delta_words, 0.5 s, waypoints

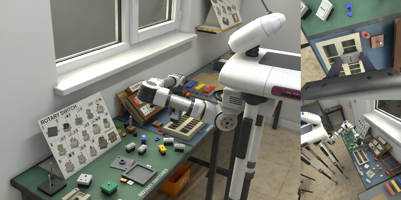R 166 868 1666, -1 100 0, -83 -1 55, 54. Base. Camera 971, 1 42 91, 100 -3 0

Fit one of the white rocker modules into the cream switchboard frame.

R down 6 near 3 tipaway 0 close 10 B500500500
